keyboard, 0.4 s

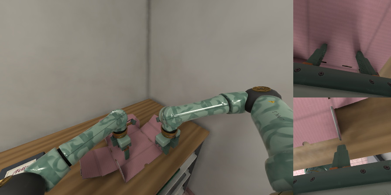R 94 443 310, 0 100 0, 80 0 60, 0. L -122 469 332, 0 100 0, 62 0 -79, 75. Base. Camera 484, 0 44 90, 100 0 0

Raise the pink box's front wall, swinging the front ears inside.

R> a12 r13 w17
